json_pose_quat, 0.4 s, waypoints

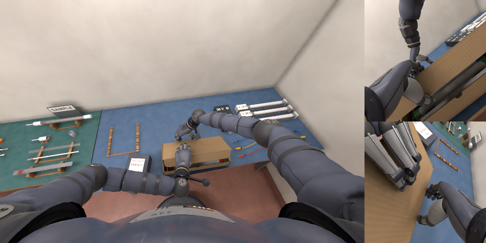R 499 -24 847, -2 -23 -97, -1 97 -23, 59, tips 12 11 124, 20 85 125, 4 84 125, -13 85 122, -27 87 109. L 377 -27 888, 42 -8 -91, -91 4 -42, 71, tips 16 -4 124, 21 -90 125, 4 -89 124, -12 -87 121, -28 -86 109. Base. Head 0 56. Camera 118 1 1593, 57 0 -82, 0 -100 0
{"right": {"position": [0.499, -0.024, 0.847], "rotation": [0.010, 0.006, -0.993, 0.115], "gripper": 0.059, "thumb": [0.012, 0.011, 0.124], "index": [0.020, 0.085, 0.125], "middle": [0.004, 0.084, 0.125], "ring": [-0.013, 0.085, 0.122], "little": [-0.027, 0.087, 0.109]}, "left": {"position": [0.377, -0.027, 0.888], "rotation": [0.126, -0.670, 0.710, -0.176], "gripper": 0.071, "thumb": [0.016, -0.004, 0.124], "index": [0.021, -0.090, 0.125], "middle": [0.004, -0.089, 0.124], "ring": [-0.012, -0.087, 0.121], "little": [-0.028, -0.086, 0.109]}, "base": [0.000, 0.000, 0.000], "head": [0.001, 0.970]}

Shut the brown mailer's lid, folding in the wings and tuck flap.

{"right": {"position": [0.497, -0.024, 0.845], "rotation": [0.014, 0.009, -0.993, 0.113], "gripper": 0.056, "thumb": [0.018, 0.013, 0.124], "index": [0.021, 0.084, 0.125], "ring": [-0.013, 0.084, 0.122], "little": [-0.027, 0.086, 0.109]}, "left": {"position": [0.383, -0.025, 0.880], "rotation": [0.115, -0.676, 0.711, -0.157], "gripper": 0.055, "thumb": [0.016, -0.012, 0.125], "index": [0.021, -0.084, 0.126], "middle": [0.004, -0.087, 0.125], "ring": [-0.012, -0.085, 0.121]}, "head": [0.001, 0.968]}
